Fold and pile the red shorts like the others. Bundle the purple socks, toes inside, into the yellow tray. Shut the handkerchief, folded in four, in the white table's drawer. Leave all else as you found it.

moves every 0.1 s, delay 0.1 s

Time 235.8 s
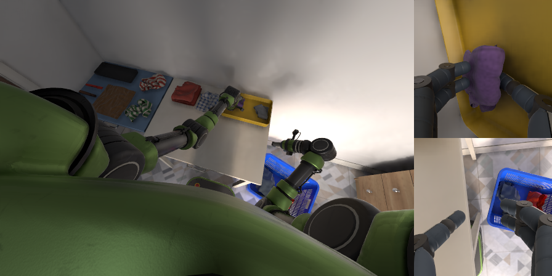C567 R603682313509595529595500470045t500468646i512530647m488531647e557651231 L554698402552564557456577453032t500525645i512476646m488476646e483631310

L487490485
L487485486
L490478489t500498499
L492474491t500497499
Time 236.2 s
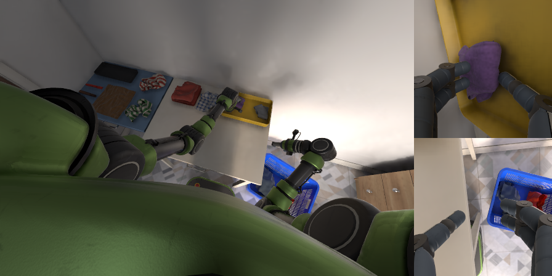C567 R603682313509595529595500470045t500468646i512530647m488531647e557651231 L550696398551564557456577453036t500529647i512476646m488476646e479636305

L493472492500499500500t500497499
L493474492499499500500
L493475492498498501500
L493477492497498502500t500499500
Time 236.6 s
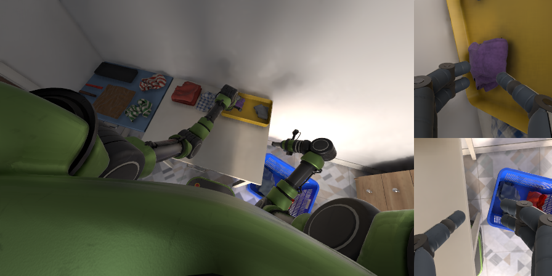C567 R603682313509595529595500470045t500468646i512530647m488531647e557651231 L548688395551564557457576452033t500526646i512476646m488476646e477639301

L492478492497497502500
L492479491497497503500
L492480491497497503500
L492481490497498503500
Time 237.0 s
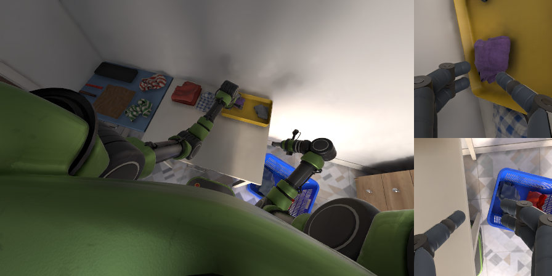C567 R603682313509595529595500470045t500468646i512530647m488531647e557651231 L546681393548567556456574449032t500525646i512476646m488476646e476639301

L491482490497498502500
L491484489497498502500
L491485489497497502500
L491487490497498502500
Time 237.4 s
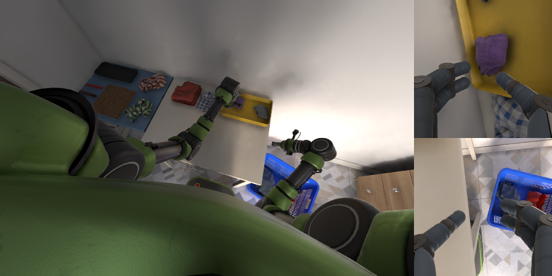C567 R603682313509595529595500470045t500468646i512530647m488531647e557651231 L543676390545570555455571445032t500525646i512476646m488476646e476639300

L492489491497498502500
L493492492498498502500
L494494494
L496496495499499501500
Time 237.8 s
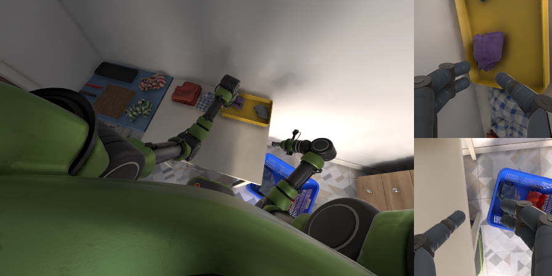C567 R603682313509595529595500470045t500468646i512530647m488531647e557651231 L541672387542573554455568442032t500525646i512476646m488476646e476640299

hold
hold
hold
hold
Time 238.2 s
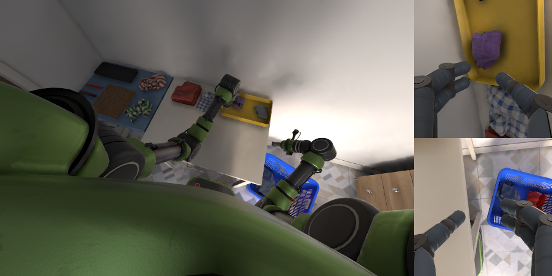C567 R603682313509595529595500470045t500468646i512530647m488531647e557651231 L540671386541574554455567441032t500525646i512476646m488476646e476640299

L498499500500498499500t500498499i500501500m500501500
L496499501500496499500t500491497i500506498m500506498
L494499501500494497500t500497499i500501500m500501500
L492500502500492497500t500491498i500507499m500506499
L490500502500489495500t500502502i500500501m500500501
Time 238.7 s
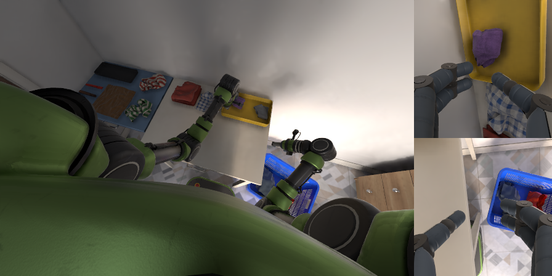C567 R603682313509595529595500470045t500468646i512530647m488531647e557651231 L539671387539573555459568439024t500520644i512479646m488479646e475640299

L488500502500487495500t500497500i500503500m500503500
L486500502499484493500t500505502i500498501m500499501
L484500502499482493500
L482501502499480492500
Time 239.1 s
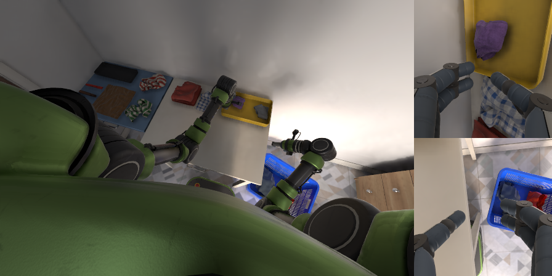C567 R603682313509595529595500470045t500468646i512530647m488531647e557651231 L535671388535571560472570434022t500520645i512481646m488480646e473641297

L481502501498479491500
L480501500498478490500
L479501499497478490500
L479502498497477490500
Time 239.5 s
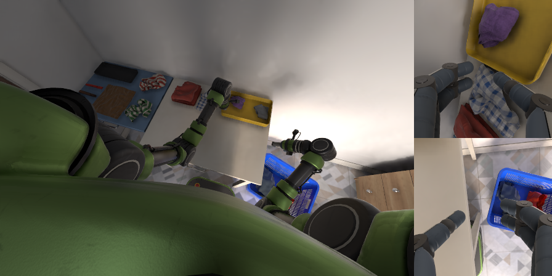C567 R603682313509595529595500470045t500468646i512530647m488531647e557651231 L530672388527570566495570428025t500522646i512480647m488480646e470643295

L479502497497477490500
L479503495496477490500
L479502494496477490500
L479502493495478490500
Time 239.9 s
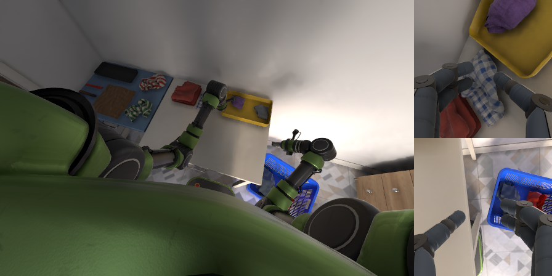C567 R603682313509595529595500470045t500468646i512530647m488531647e557651231 L524673388519570569517567428025t500522646i512479647m488480646e467645291

L480503492495478490500
L481503491494478489500
L481504490493478489500
L481503489493478489500
